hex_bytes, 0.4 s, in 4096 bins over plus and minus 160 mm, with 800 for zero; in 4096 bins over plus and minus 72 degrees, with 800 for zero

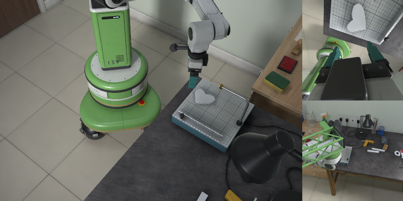R 178 876 796, 0 100 0, -10 0 -99, 85. Camera 1029, 1 79 61, 100 -1 0

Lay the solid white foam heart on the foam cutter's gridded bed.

728777718800800800182
